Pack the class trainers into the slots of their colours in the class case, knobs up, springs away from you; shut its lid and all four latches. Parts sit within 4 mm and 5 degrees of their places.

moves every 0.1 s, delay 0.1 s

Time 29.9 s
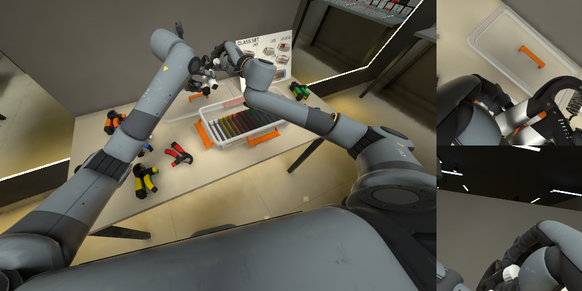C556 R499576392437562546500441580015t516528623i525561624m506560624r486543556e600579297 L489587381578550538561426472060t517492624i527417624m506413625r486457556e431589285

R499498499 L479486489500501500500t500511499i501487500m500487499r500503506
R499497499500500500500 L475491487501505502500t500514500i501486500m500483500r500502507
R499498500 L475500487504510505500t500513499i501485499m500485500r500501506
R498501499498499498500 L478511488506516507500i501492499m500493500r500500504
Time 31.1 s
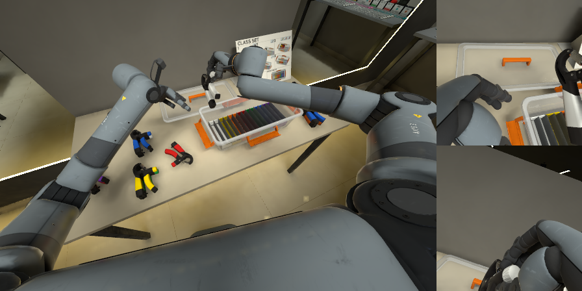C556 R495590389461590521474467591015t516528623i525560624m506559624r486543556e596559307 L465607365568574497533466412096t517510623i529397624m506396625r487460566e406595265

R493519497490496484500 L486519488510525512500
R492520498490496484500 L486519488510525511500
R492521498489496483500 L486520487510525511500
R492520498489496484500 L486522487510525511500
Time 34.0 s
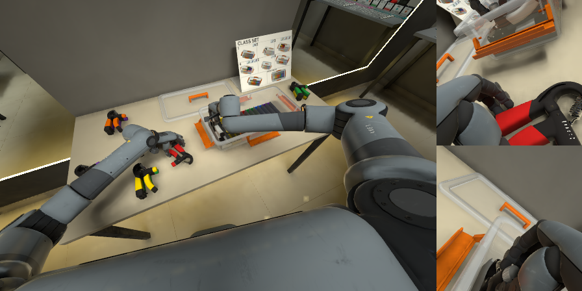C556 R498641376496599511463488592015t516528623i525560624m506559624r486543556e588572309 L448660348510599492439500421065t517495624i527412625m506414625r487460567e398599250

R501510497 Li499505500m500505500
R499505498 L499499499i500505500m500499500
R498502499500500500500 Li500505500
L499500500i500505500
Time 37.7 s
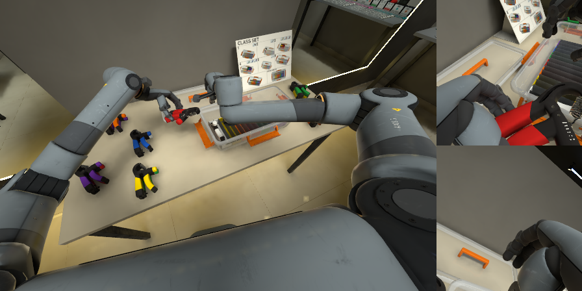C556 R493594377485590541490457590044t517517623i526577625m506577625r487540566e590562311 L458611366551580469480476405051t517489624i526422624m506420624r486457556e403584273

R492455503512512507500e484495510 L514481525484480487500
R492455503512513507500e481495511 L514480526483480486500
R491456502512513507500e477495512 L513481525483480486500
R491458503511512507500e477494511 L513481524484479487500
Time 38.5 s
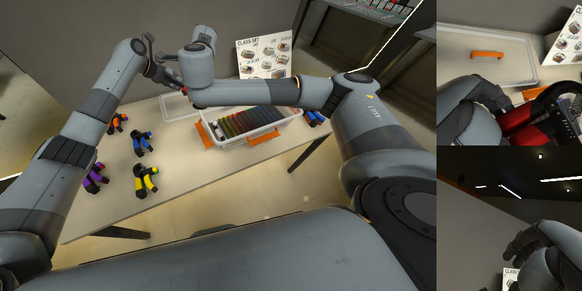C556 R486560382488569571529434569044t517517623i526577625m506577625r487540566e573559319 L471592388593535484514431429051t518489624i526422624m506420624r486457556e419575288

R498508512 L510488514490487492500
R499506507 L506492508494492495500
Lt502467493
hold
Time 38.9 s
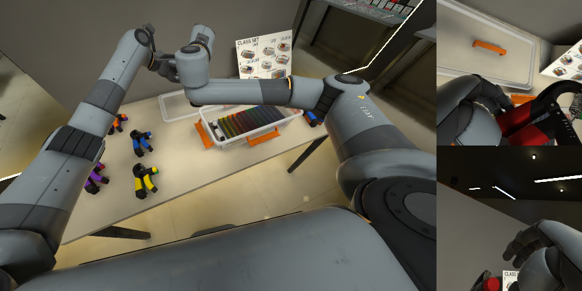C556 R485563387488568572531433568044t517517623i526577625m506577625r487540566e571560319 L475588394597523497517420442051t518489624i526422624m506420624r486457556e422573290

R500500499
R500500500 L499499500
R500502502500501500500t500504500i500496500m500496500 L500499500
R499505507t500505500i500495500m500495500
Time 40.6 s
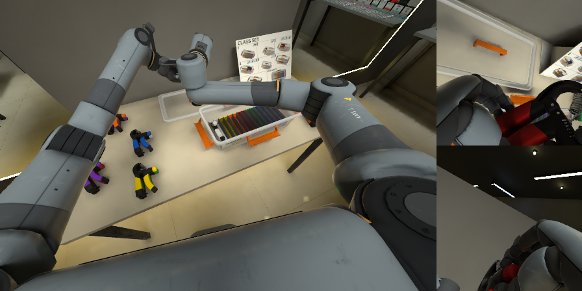C556 R484572398490568572532434568016t517528623i525562624m506560624r487540565e567562320 L475587394597523497517420442051t518489624i526422624m506420624r486457556e422573290

Ri499483494r500500497 Lt501468493
Ri499482494m500484493r500500497
Rt504531488r500500497
Rr500500497
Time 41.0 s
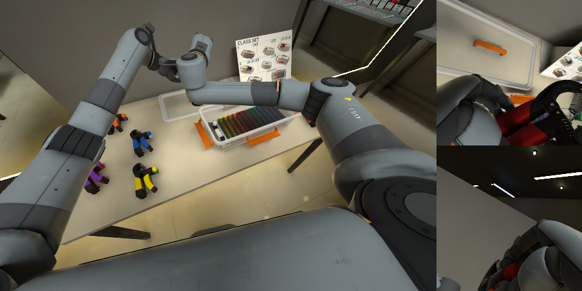C556 R484572398490568572532433567015t517529623i525561625m506560624r487540561e567562320 L475587394597523497517420442051t518489624i526422624m506420624r486457556e422573290

Lt500480497i499511498m500510498
Ri499482493r500501497 Lt500497500i500502500m500502500
R500499500 L500498500t500501500i500499500m500499500
L500497500i500501500
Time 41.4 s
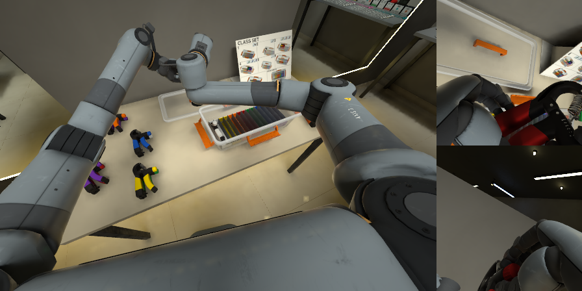C556 R484572398490569572532434568015t517529623i525561625m506560625r487541558e567562320 L475587394597523497517420442059t518492623i527418625m506415625r486457556e422573290

R500498500r500501499 L499496499t500499500i500501500m500502500
R500498500 L494495499t500501500i500501500m500501500
R500498500 L486494500t500505500i500496500m500497500r500501503
R500498500 L476492500t500510500i501489500m500490499r500502506
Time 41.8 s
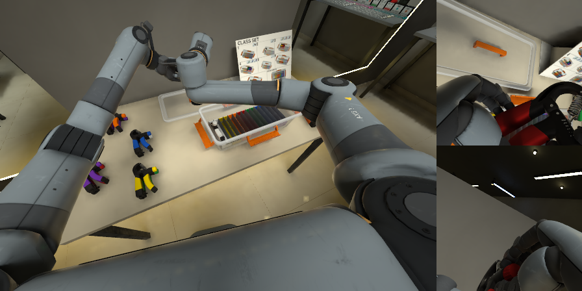C556 R483571398490569572532434568015t518529623i525561625m506560625r487542557e567562320 L472585394597523497517421442062t518494623i527416625m506413625r486457557e421572290

R501498500 L469495498502503501500t499513500i502483500m500483499r500503506
R501499500499499499500 L467503493505507504500t499514499i502484499m500483499r500502506
R505502500497497498500 L469510489509511507500i501491499m500492500r500501505
R513507501494495497500 L474517485513516509500t500504499
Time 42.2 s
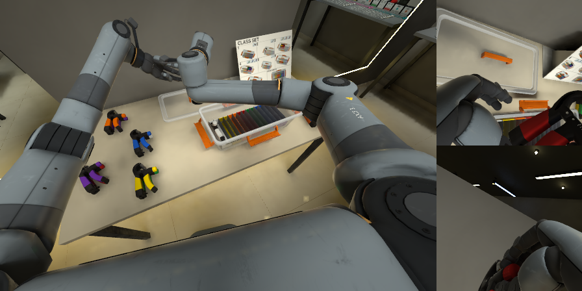C556 R485572399490570570529435570015t517529623i525561625m506560625r487542557e569561319 L458586391595529490515427434096t516510623i529397624m506395624r487460565e416570289

R521512503491493496500e525495494 L476522482515519511500
R526517504488490494500e532492491 L477523480516521512500
R529519505486489493500e533491489 L477523479517521512500
R531521505485488493500e530489489 L476524479517520512500
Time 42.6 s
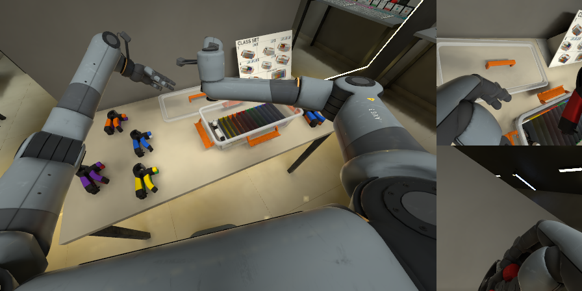C556 R495580400488582555514446583015t517529623i525561625m506560625r487542557e581559316 L447597382582550472504447415096t517511622i529396624m506396624r487460566e410574284

R530520505485488493500 L476523479516520512500
R531521505484488493500 L476523479516521512500
R531521506484488493500 L477523479516521512500e484508483
R530521506485488493500 L477524478516520512500e482509481
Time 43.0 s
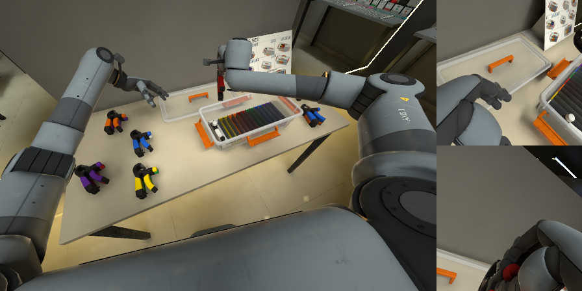C556 R509591402489594532492468594015t517529623i525561625m506560625r487542557e591554311 L436609373560572465484469406096t517511622i529396624m506396624r487460566e404578277

R529521506485488493500 L476524478516520511500
R529521506485488493500 L476523478516520511500
R530521506485488493500 L477523478516521512500
R529522506485488492500 L477524477516521512500
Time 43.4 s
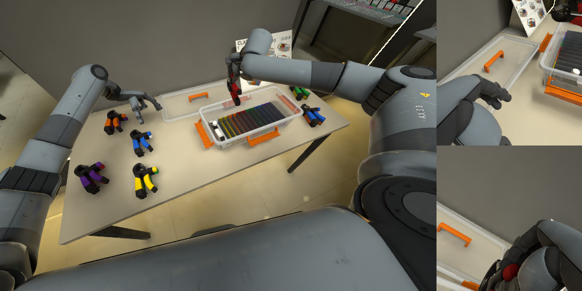C556 R522601404495600508472491596015t517529623i525561625m506560625r487542557e593550310 L424620364535589471459487410096t517511622i529396624m506396624r487460566e397583267

R527521504487489493500 L477525477516520512500
R523520499490492495500 L478525477516520512500
R518517495493495496500 L478524477516520511500
R512514492495497498500 L478523477515520511500
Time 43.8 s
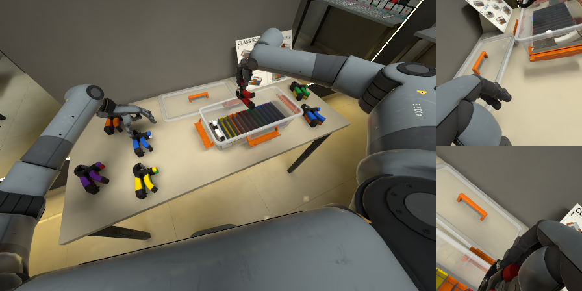C556 R533610403504600491460509591015t517529623i525561625m506560625r487542557e592550311 L414631354511599488434498425096t517511622i529396624m506396624r487460566e391587254

R507511491 L480520480513517510500
R504508493e505498497 L485515485510512507500
R502504496500500499500 L492509491506507504500
R501501498 L496504497502503502500
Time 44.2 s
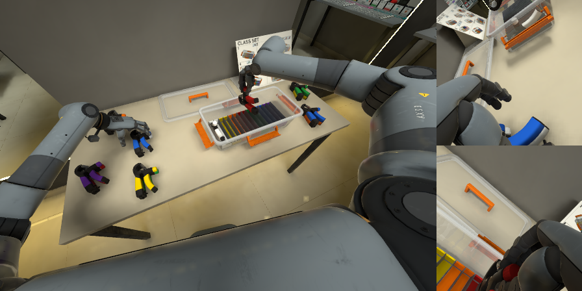C556 R535614401504599490459511590015t517529623i525561625m506560625r487542557e594550310 L407639348498600503421501439096t517511622i529396624m506396624r487460566e388589246

hold
hold
hold
hold
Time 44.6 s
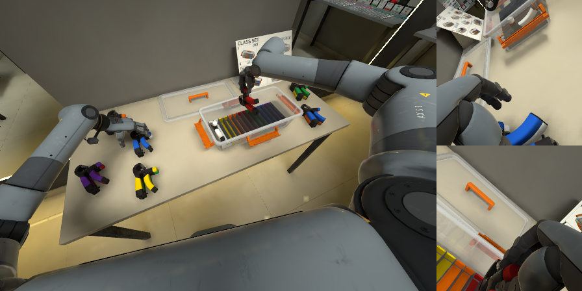C556 R535614400505599490459511590015t517529623i525561625m506560625r487542557e594550310 L406639348498600503421500439096t517511622i529396624m506396624r487460566e388589246

hold
L500499499
hold
L500500499
L500500499
hold
Lt500495501i500503501m500502500
R501503498 L500506500500501500500t500491501i499508501m500505500
R503509496501500501500 L499514501500502500500t500492501m500505500
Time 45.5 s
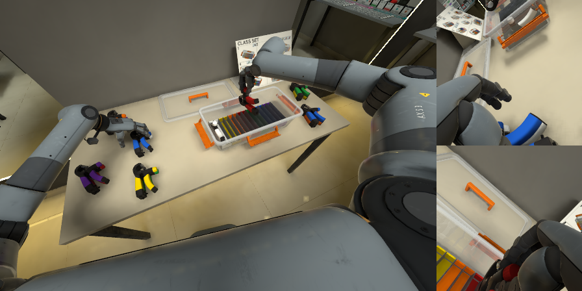C556 R535614400505599490459511590015t517529623i525561625m506560625r487542557e594550310 L406639348498600503421500439093t517508623i529398624m506397624r487460566e388590246

R504518495502501502500 L499522502500502500500t500494500m500506500
R504525494503501502500 L499527502t500495500i500504500m500505500
R503529493503500502500 L500526501500501500500t500496500i500504500m500505500
R503530493504500502500 L500520500t500494500i500504500m500505500
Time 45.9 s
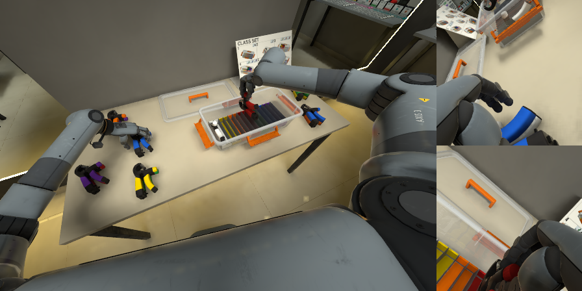C556 R537623398502600493459507591015t517529623i525561625m506560625r487542557e597555307 L406649349498600502419500441077t517499624i528406625m506404624r487460566e391593248

R503528494505500503500 L500511499t500495500i500504500m500505500
R503526494505500503500 Lt500495500i500504500m500505500
R502523494506499503500 Lt500495500i500504500m500505500
R501520493508497503500 L500500500t500501500i500499500m500505500
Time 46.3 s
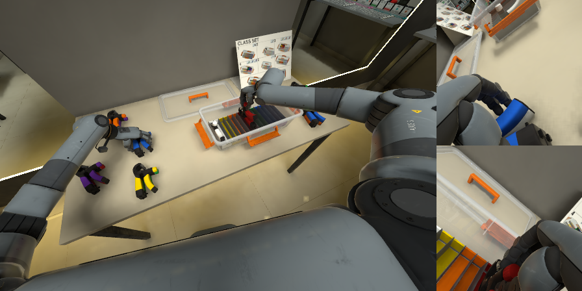C556 R538636396498600501459499591015t517529623i525561625m506560625r487542557e600562304 L406654349498600503419500442067t517494624i528410625m506410624r487460566e392594248

R501517493508496503500 Lt500501500m500505500
R501516494506496503500 Lm500505500
R500512497504497502500e502507496 Lm500505500
R500509498 Lt500499500m500500501
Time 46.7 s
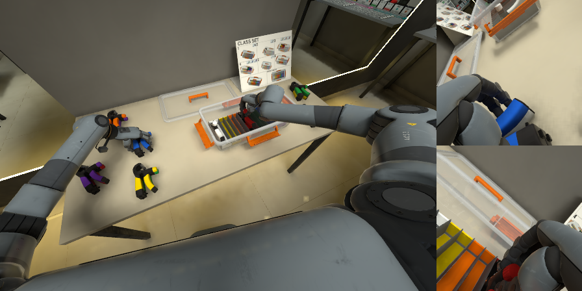C556 R538644394494599511454488588015t517529623i525561625m506560625r487542557e603567300 L406654349498600503419500442066t517495623i528409625m506416624r487460566e392594248

Lt501488500i500505500m500504499r500500499
R499501500 Lt501474498i499511500m500510498r500500497
Lt502464495i499517500m500517496
Lr500500497
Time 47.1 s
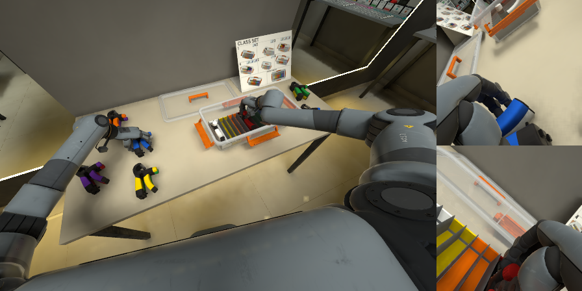C556 R538645394494599512454487588015t517529623i525561625m506560625r487542557e602567301 L406654349498600503419500442061t516492624i527411625m506416624r487460564e392594248

L500500500t503466493i499519499m500520495r500500497
Lt503467493m500520495r500500497
Lr500500497
hold
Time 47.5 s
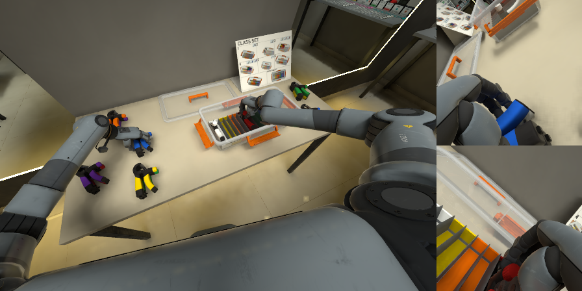C556 R538645394494599512454487588015t517529623i525561625m506560625r487542557e602567301 L406654349498600503419500442054t516487624i527414625m506419624r487460561e392594248

Lr500499497
hold
hold
L500500501r500499499
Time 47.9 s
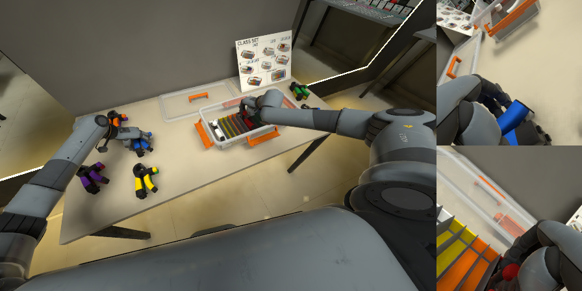C556 R538645394494599512454487588015t517529623i525561625m506560625r487542557e602567301 L406654349498600503419500442054t516487624i527414625m506419624r487459557e392594248

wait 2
R499500500t502527490i499484494m500487493r500501500 L500499500
Rt501512497i499493498m500494498 L500497500
Rt500499500i500501500m500501500r500499500 L500490500
Rt500499500r500499500 L501482501
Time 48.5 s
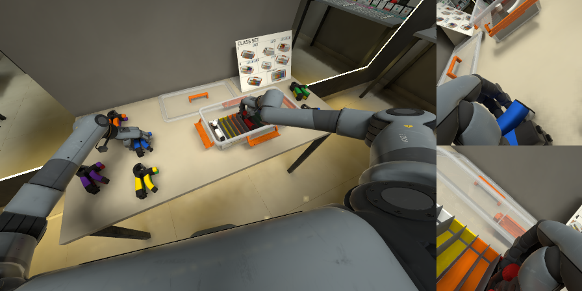C556 R538645394494599512454487588016t517528624i525561625m506560625r486543557e602567300 L406653349498600502419500442054t516487624i527414625m506419624r487458557e392593248

R501500499t500499500i500502500m500502500 L506473503500500498500
R501498499t500499500i500502500m500502500 L512468504500501495500
R501494499t500496500i500505500m500505500 L524470508501502491500
R502488499t500492499i501510499m500513499r500499505 L536475511501503487500
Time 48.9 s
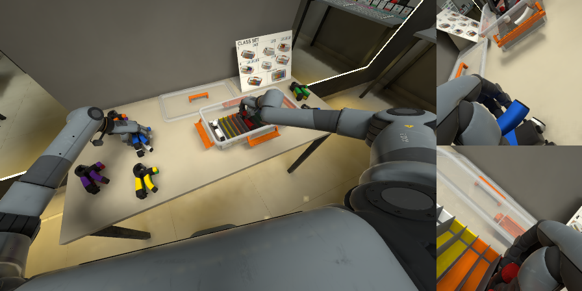C556 R538645394494599512454487588021t518526624i525565625m506563625r487542557e603567300 L410641350503600503418504442054t516487624i527415625m506419624r487458557e391591249

R502476498t499489500i501512500m500514500r500498506 L542479513500503485500
R502464497t499493500i501509500m500510500r500499507 L545481514500503483500e512504517
R497455499498502502500t500497500r500500505 L546481514501503483500
R490452501494504505500 L547482514501504483500
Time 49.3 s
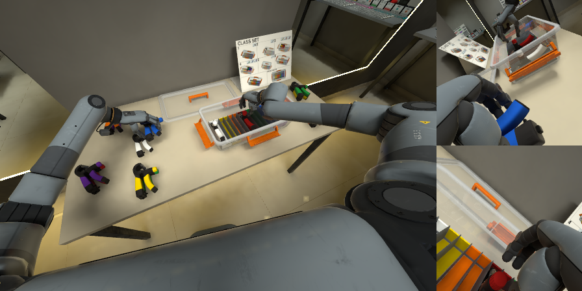C556 R538632393493599512454487588044t517516623i526577625m506577625r487540564e606558299 L430632356527596502419524446054t516487624i527415625m506419624r487458557e396593257

R478454503490508511500r500500502 L547482514501504483500
R468458506486512515500 L546483514501503483500
R463461507483514517500 L546484514501503483500
R461461507483515518500 L546483515501503482500
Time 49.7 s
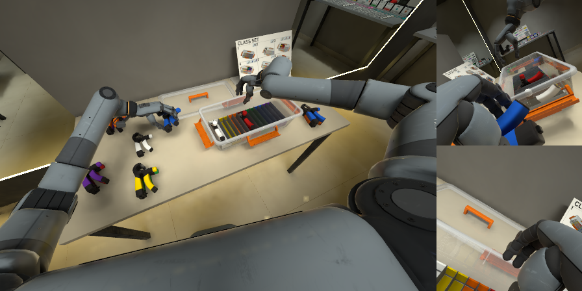C556 R527612394475597497470495595044t517516623i526577625m506577625r487540566e601552304 L451624362551586501425545451054t516487624i527415625m506419624r487458557e406596265

R461462506483515518500e480492517 L547483514501503482500
R463465505484514517500 L547483514501503483500
R467479502488512513500 L545484514501503484500
R471495500491508509500 L540486512501503486500
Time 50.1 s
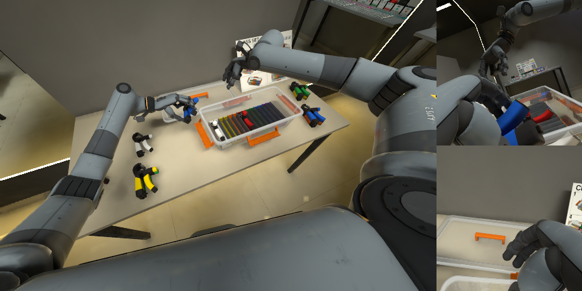C556 R509596396448584483490514598044t517516623i526577625m506577625r487540566e593550310 L473616369572569498437564456053t516487624i527415625m506419624r487458557e419596275

R478506498495504505500 L529490508500502490500
R486511497 L518494505500501494500
R494508497 L508496502
R498502498 L502498500501500499500
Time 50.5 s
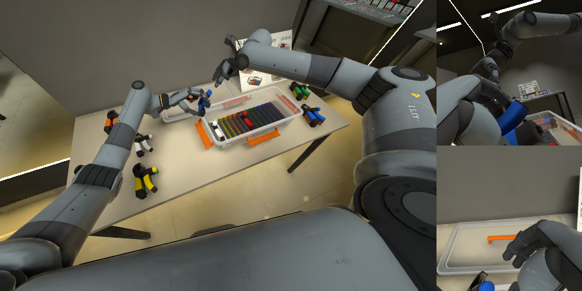C556 R500599395443579480494520598044t517516623i526577625m506577625r487540566e590552312 L485612372581559496445572457053t516487624i527415625m506419624r487458557e426595279

hold
hold
R496505497501501500500t500503501i500496500m500497500
R492511494502501499500t500505501i499494500m500495500
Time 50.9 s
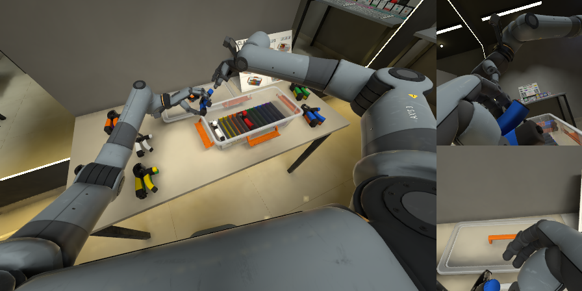C556 R500599395442579481495520598044t517516623i526577625m506577625r487540566e590553312 L485611372581559496446572458053t516487624i527415625m506419624r487458557e426595279

R488516492502501499500i499494500m500495500
R484519492502501499500t500505500i499494500m500495500
R485519494t500506500i499493500m500495500
R489516496i499493500m500495500
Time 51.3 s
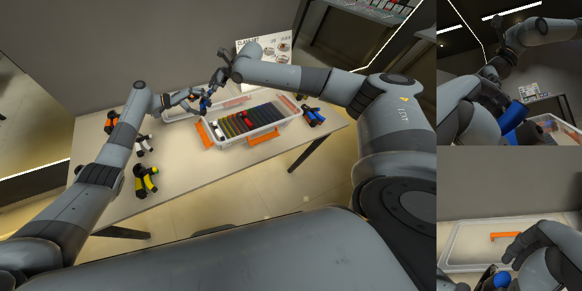C556 R494607392444581484496517598031t517522624i526569625m506571625r487540566e588557313 L485611372581559496446572458053t516487624i527415625m506419624r487458557e426595279

R494510498t500505500i499493500m500495500
Rt499505500i499493500m500495500
R499501499t500506500i499493500m500495500
Rt500507499i500498499m500495500
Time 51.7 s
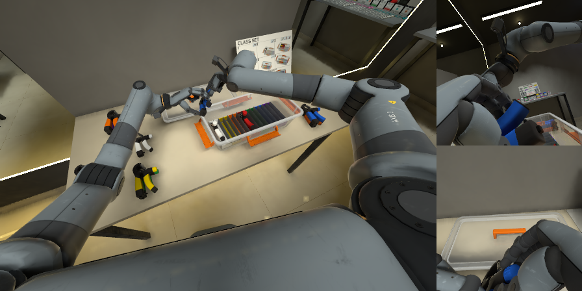C556 R492610392444581484496517598019t517527624i525562626m506564625r487540566e587559313 L485612372581559496445572457053t517488624i527415625m506420624r487458557e426595279

Rt500502499m500497500
Rt501515496i499489497m500494498r500500499
Rt503527490i499483494m500489494r500500497
Rt504536485i498479492m500484492
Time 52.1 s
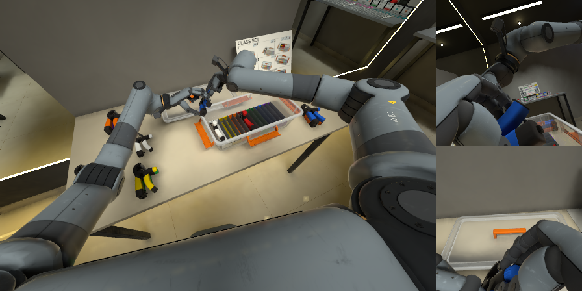C556 R492611392444581484496517598016t517529624i525560625m506563625r487540566e587559313 L485612372581559496445572457053t517488624i527416625m506420624r487458557e426595279

Rr500500497
Rr500500497
Rr500500497 Lt501467493i500514499m500516496r500499499
Rr500500497
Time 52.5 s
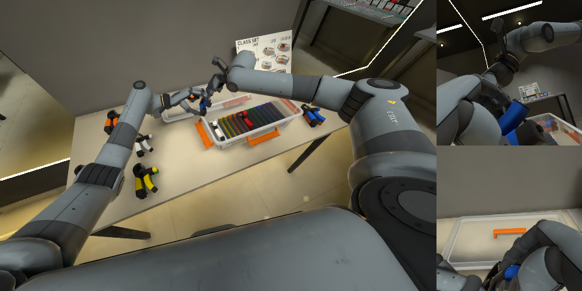C556 R492610392443581484496517598014t516530624i525559625m506562624r487540562e587559313 L485612372581559496446572457053t517488624i527416625m506420624r487458557e426595279

Lt500475495i500511499m500512497r500499500
R500500500r500501497 Lt500491499i500504500m500504499r500500501
R500499500 L500498499t501500500i500499500m500499500r500501501
R500498500 L500497499t501498500
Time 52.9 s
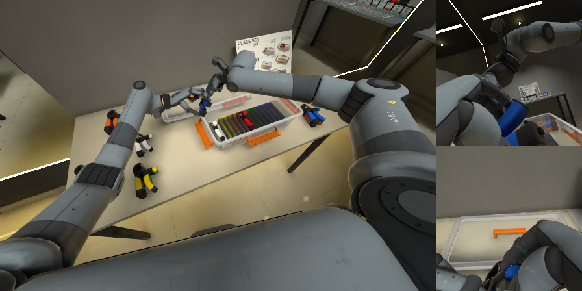C556 R492610392443581484496517598014t516530624i525559625m506562625r487541558e587559313 L485612372581559496446572457061t516494623i527414625m506419625r486457557e426595279

R500497500t505533486m500484492r500501499e500495501 L499496500t501496500i500499500m500499500
R500497500 L494493500t501496500i500499500m500498500e494497501
R501497500 L488489500t501501500i500495500m500494500r500500501e490495500
R507498502501499498500 L479485500500500501500t501506500i501489500m500488500r500501505
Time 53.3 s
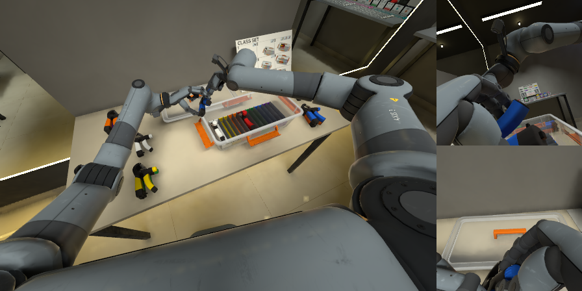C556 R492609392443581484496517598014t517530624i525560625m506562625r487542557e587557313 L483609372581559496446573458064t517496623i527412625m506417625r487458557e424594279

R515498506502497496500 L471485498499500502500t500512500i501485499m500485500r500502506
R531498513503494492500 L463495494500498507500t500514499i501487498m500484499r500501506
R544497518504491489500 L458508489500497512500t500509499r500500505
R552497520504489487500 L454519485499497517500i500498500m500495500
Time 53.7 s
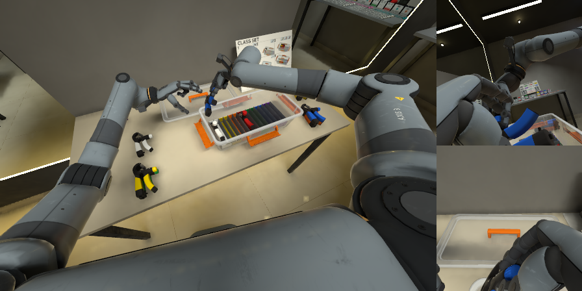C556 R502609396452586483491515599014t517530624i525559625m506562624r487542557e589554312 L469606371576565498441568457095t517509623i529395624m506399625r487460564e415593274

R555497521504489486500 L452526482499496520500i500501501r500500502
R555498522505489486500 L451529481499496521500i500503501e470498475
R555498522505489486500 L451530481499496521500e472496476
R555498521505489486500 L450528481500496521500e475496476
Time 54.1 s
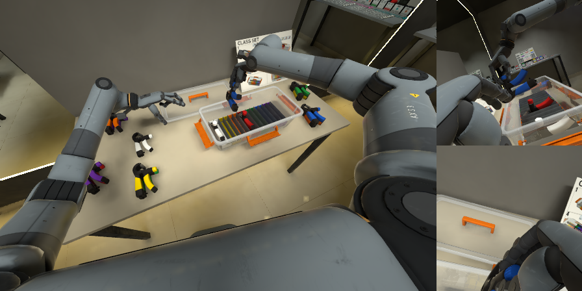C556 R527609405474595483477511597014t517530624i525559625m506562624r487542557e591551312 L447618363554584501426547452096t517511623i529396624m506396625r487460566e402593264

R554499521505488486500 L451528481499496521500e477496476
R552500519504489486500 L452529481499496521500e480495478
R548502515504490487500 L452531482499496521500e483495478
R538506506503493490500 L454530483500496520500
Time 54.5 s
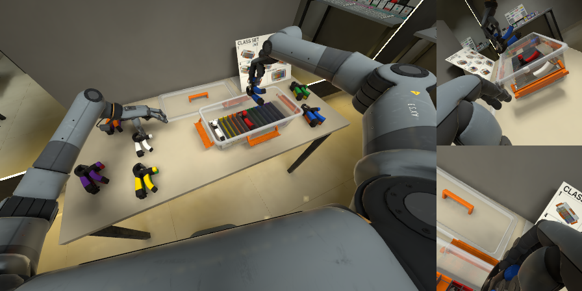C556 R551609414496599487463511592014t517530624i525559625m506562624r487542557e589551313 L424632355524597503419522446096t517510623i529397624m506396625r487460567e393591253

R526511497502496494500 L459529484500497518500
R514511493 L470522487499498513500
R506508492 L482513492500498508500
L491505497500499505500
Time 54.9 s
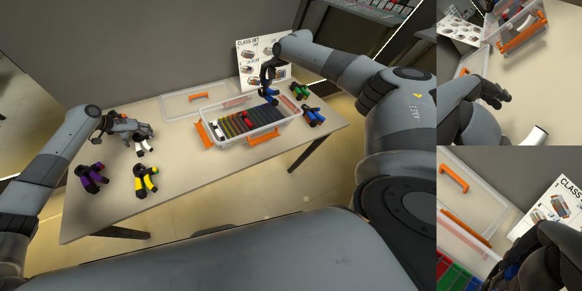C556 R561614413504599489459511590014t517530624i525559625m506562624r487542557e593552311 L408643349501600503419502442096t517510623i529397624m506396625r487460567e389591247

R501501498 L497502499
hold
R500499500
hold
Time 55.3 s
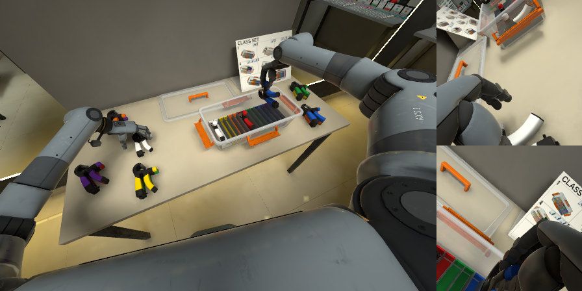C556 R562615412504599489459511590014t517530624i525559625m506562624r487542557e593552310 L406644348498600503419500441096t517510623i529397624m506396625r487460567e389590247

hold
hold
R499499500 L500499499
hold
L500500499
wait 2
R501505498500498500500 L500508500t500491501i499506500m500504500
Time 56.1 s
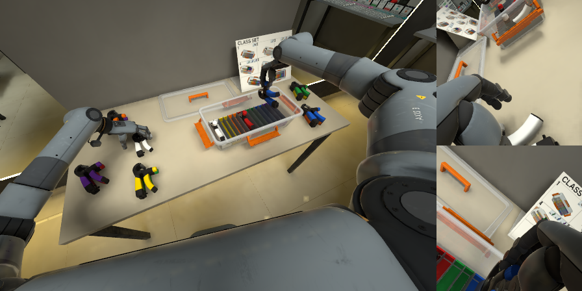C556 R562614412504599489459511590014t517530624i525559625m506562624r487542557e593552310 L406644348498600503419500441096t517510623i529397624m506396625r487460567e389590247

R501512496500497500500 L500517500
R501520494501498501500 L499524500i500505500m500504500
R502526493502498502500e507506494 L499528500t500495500i499505500m500505500
R503529492503499502500 L500526500t500495500i499506500
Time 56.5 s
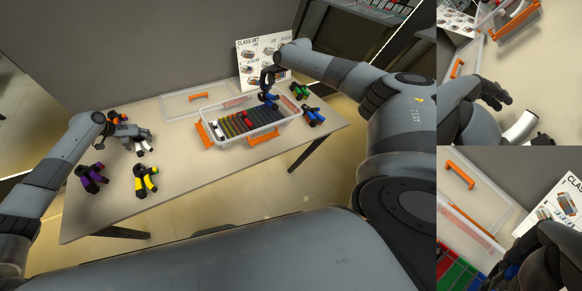C556 R562621411504600491456510589014t517530624i525559625m506562624r487542557e595555309 L406652348498600502419500441083t517502624i528403625m506400625r487460567e392593248

R503530493504499502500 L499519500t500495500i499505500m500505500
R503529493505500503500 L500510500t500495500i499505500m500505500
R502526494506500503500 Lt500495500i499506500m500505500
R502522494507498503500 Lt499495500i500501500m500505500
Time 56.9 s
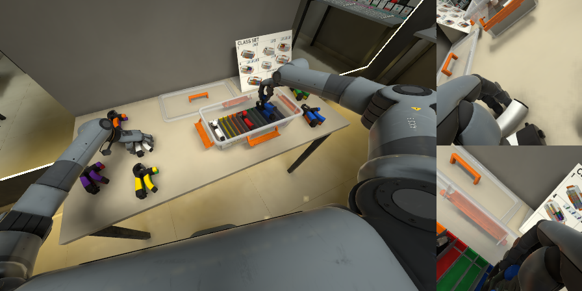C556 R563635408500600498455502589014t517530624i525559625m506562624r487542557e599560305 L406659349498600503419500441070t517496624i528410625m506407625r487460567e394595249

R501520493508497503500 L499500499500501500500t499500500i500499500m500505500
R501517493507496503500 Lm500505500
R502515495506496502500 L500499500t500501500m500505500
R501511498 Lm500505500
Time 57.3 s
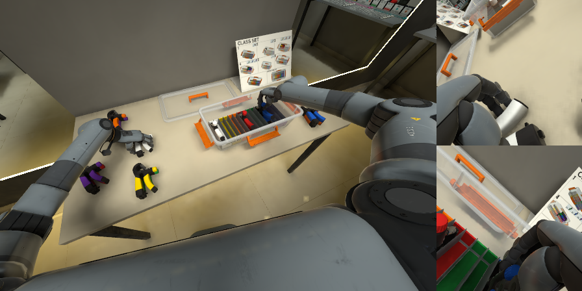C556 R564643406496600508451491586014t517530624i525559625m506562624r487542557e602564302 L406659349498600503418500442067t517495624i528409624m506413625r487460567e394595249

R500508499501499501500 Lm500505500
L500500500m500505500
R499505499 Lt501493500i500504500m500503499
Lt501479499i499511500m500508498r500500498
